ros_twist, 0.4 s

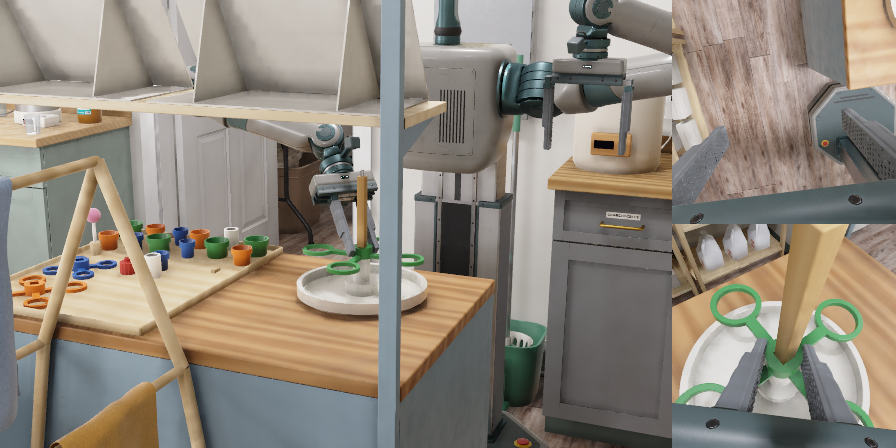R 602 15 101, 49 51 -70, 72 -69 0, 39. L 427 401 303, 0 0 -100, 0 -100 0, 128. Base. Camera 2226 708 618, -88 -41 -26, -42 91 0

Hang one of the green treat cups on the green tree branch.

right_twist: {linear: {x: -0.001, y: -0.003, z: 0.003}, angular: {x: 0.00, y: 0.00, z: -0.01}}
right_gripper: {position: 0.054}
left_twist: {linear: {x: 0.000, y: 0.000, z: 0.000}, angular: {x: 0.00, y: 0.00, z: 0.00}}
left_gripper: {position: 0.128}
cmd_vel: {linear: {x: 0.000, y: 0.000}, angular: {z: 0.000}}
